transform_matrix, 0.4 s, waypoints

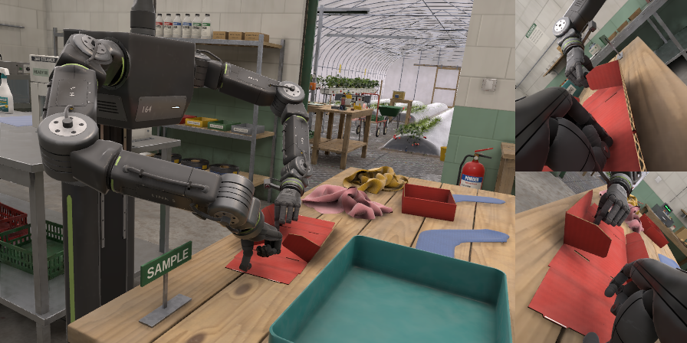R 532 -197 21, 1 13 -99, 11 99 13, 29, tips 13 11 91, 13 68 92, 5 37 62, -8 34 56, -18 32 50. L 482 17 9, 10 -40 -91, -22 88 -42, 0, tips 18 -37 68, 14 -42 105, 5 -36 62, -8 -34 56, -19 -32 50. Base. Camera 862 -899 394, -43 87 -23, 89 46 8
right matrix: -0.994 0.107 0.011 0.532 0.107 0.986 0.128 -0.197 0.003 0.129 -0.992 0.021; gripper: 0.029; thumb: 0.013 0.011 0.091; index: 0.013 0.068 0.092; middle: 0.005 0.037 0.062; ring: -0.008 0.034 0.056; little: -0.018 0.032 0.050
left matrix: -0.971 -0.219 0.100 0.482 -0.241 0.883 -0.403 0.017 -0.001 -0.415 -0.910 0.009; gripper: 0.000; thumb: 0.018 -0.037 0.068; index: 0.014 -0.042 0.105; middle: 0.005 -0.036 0.062; ring: -0.008 -0.034 0.056; little: -0.019 -0.032 0.050
base: 0.000 0.000 0.000

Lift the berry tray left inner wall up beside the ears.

right matrix: -0.994 0.107 0.011 0.533 0.107 0.987 0.124 -0.193 0.002 0.124 -0.992 -0.002; thumb: 0.013 0.010 0.091; index: 0.013 0.069 0.091; ring: -0.009 0.034 0.056
left matrix: -0.970 -0.221 0.099 0.482 -0.242 0.886 -0.395 0.017 0.000 -0.407 -0.913 0.003; thumb: 0.018 -0.037 0.067; index: 0.013 -0.045 0.105; ring: -0.009 -0.033 0.056
